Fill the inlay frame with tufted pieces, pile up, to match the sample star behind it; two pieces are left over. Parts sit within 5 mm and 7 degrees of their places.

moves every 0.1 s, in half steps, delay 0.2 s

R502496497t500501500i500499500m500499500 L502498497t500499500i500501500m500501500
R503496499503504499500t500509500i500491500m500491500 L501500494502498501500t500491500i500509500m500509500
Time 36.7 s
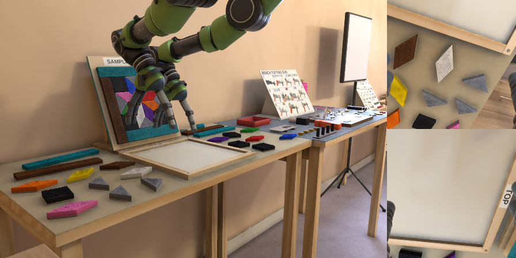C511 R483552524500600500414500551126t500425646i512574647m488574647e538466491 L468541482500600500586500449126t500575645i512426647m488426647e499460422

R502496504504508500500t500512500i500488500m500488500 L501504489502496501500t500488500i500512500m500512500
R506494515512520500500t500511500i500489500m500489500 L498512478504490505500t500489500i500511500m500511500
R509490526517532498500t500510499i500490499m500490499 L496520466506484506500t500489500i500511500m500511500
R516486541527550497500t500511500i500489500m500489500 L493526448508476509500t500489500i500511500m500511500
R524484555534566496500t500511500i500489500m500489500 L493532427510468510500t500489500i500511500m500511500
R534482565539578497500t500512500i500488500m500488500 L494530405510462510500t500489500i500511500m500511500
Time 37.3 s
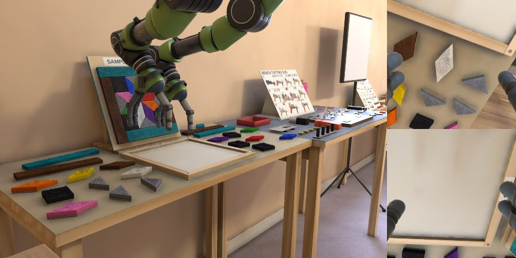C511 R483551527501600506420497560101t500440646i512558647m488558647e539467491 L468543480498600502589503454101t500560646i512441647m488441647e502467415

R544482573540588498500t500511500i500489500m500489500 L497528388509456508500t500489500i500511500m500511500
R553482573539594499500t500511500i500489500m500489500 L496522376509454505500t500489500i500511500m500511500
R563486572540600502500t500511500i500488500m500488500 L499518368507450504500t500489500i500512500m500512500
R569488569537604503500t500507500i500494500m500494500 L502512363506448501500t500489500i500512500m500512500
R575492566536608505500t500508499i500494499m500494499 L506508359503446499500t500499500i500501500m500501500
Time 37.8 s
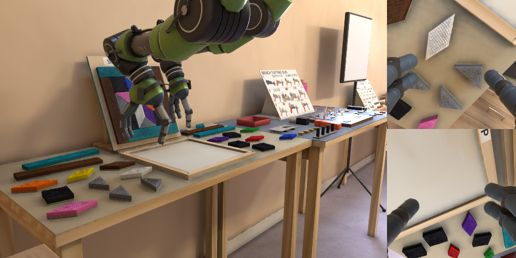C511 R490548541512595528462479590068t500457646i512542647m488542647e547472492 L467549461491599507597510480068t500543646i512458647m488458647e512483392

R582494562533612507500t500503500i500496500m500496500 L510506356502446497500t500491498i500506499m500506499
R585498557529616510500t500507499i500494499m500494499 L515504355500444496500t500495500i500504500m500504500
R588502552527620513500t500517496i500486498m500486498 L519504357499444493500t500491498i500507499m500507499
R588506547524622518500t500505500i500497500m500497500 L521502360499442490500t500483496i500515497m500515497
R587508545522626522500t500497501i500502501m500502501 L523502375498446487500t500496499i500504499m500504499
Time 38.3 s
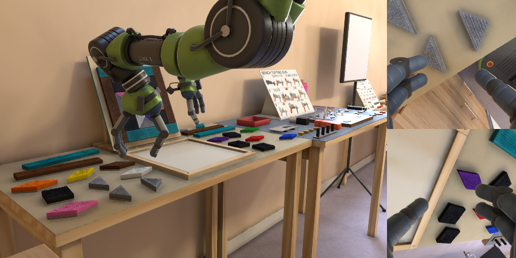C511 R505547554532589532532458585049t500467645i512533646m488533646e557477493 L468550434490599506598509516048t500532645i512467647m488467647e526491372

R586512544519628527500t500491502 L523504391498450487500t500504502i500498501m500498501
R583514545517630530500 L519504417497462489500t500509503
R580516545514632536500 L516504440498472492500
R575516550513632542500 L511502465498482496500t500502500
R573514553513630546500 L505500482
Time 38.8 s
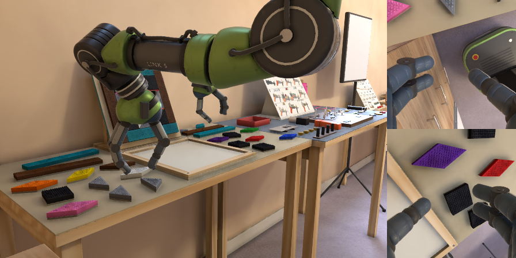C511 R522549563538592512589461523048t500467645i512532647m488532647e570483491 L472551412496600503588502547042t500530646i512471647m488471647e537493363

R566508554514620549500
R560502552513604546500
R547498543512580539500
R534496533509558528500
R521496519506534517500
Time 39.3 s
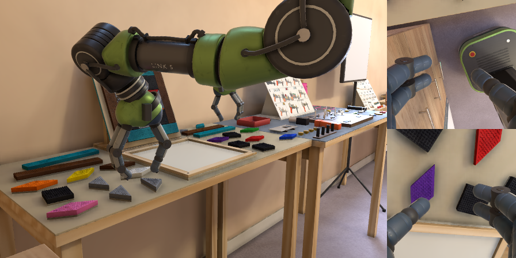C511 R534552573511599498584490446049t500467645i512532647m488532647e581487487 L473551409497600502585501553044t500531645i512470647m488470647e538493362

R512496511504518509500
hold
R503498499
hold
hold
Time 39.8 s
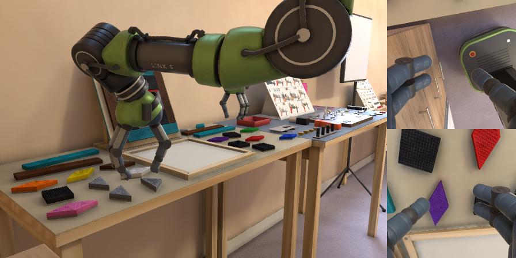C511 R537551577500600500571500430049t500467645i512532647m488532647e583488485 L473551409497600501585501553044t500531645i512470647m488470647e538493362

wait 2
R500498496 L502498497
L501498494
hold
R502496497
hold
L501500498
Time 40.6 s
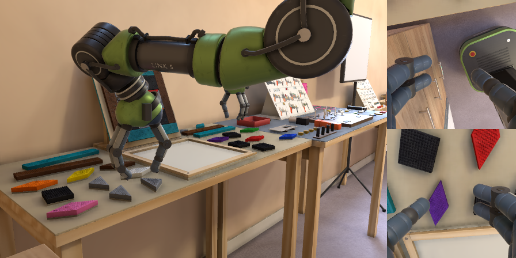C511 R537551577500600500571500430049t500467645i512532647m488532647e583488485 L473551408497600501585501552044t500531645i512470647m488470647e538493362

hold
hold
B503499500
B511496500
B523492500
B535488499
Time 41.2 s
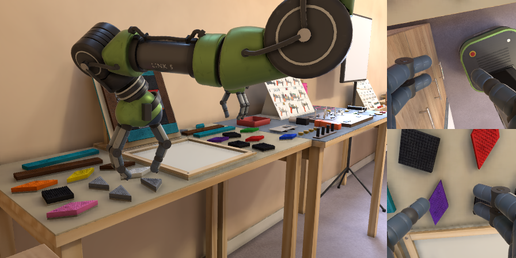C511 R537551577500600500571500430049t500467645i512532647m488532647e582488486 L473551409497600502585501552044t500531645i512470647m488470647e537493363

B544484499
B551482499
B555480499
B556480499
B554481499
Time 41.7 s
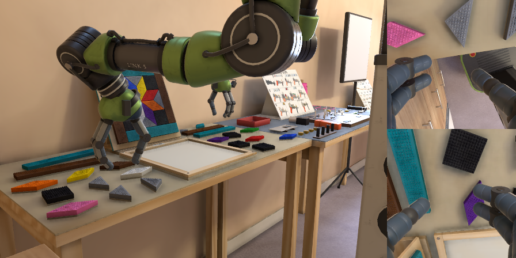C511 R521551597500600500571500430049t500467645i512532647m488532647e567488504 L456551428497600501585501552044t500531645i512470647m488470647e521493382

B549483499
R504496493 B542485499
B534488500
B523492500
B511496500
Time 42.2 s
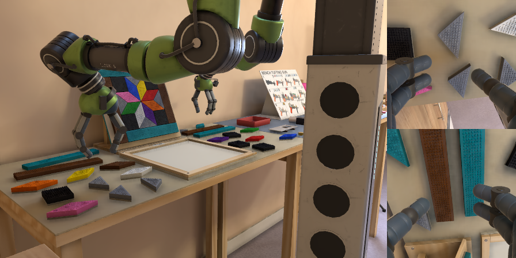C511 R506552616500600500571500430049t500467645i512532647m488532647e551488523 L440551448498600501585501552044t500531645i512470647m488470647e506493401

hold
hold
hold
hold
hold
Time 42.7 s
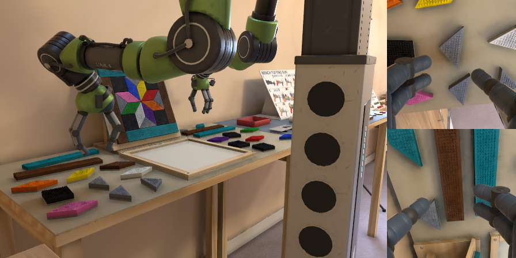C511 R505551618500600500571500429049t500467645i512532647m488532647e550488526 L440551449497600502585502552044t500531645i512470647m488470647e504493403

hold
hold
hold
hold
hold
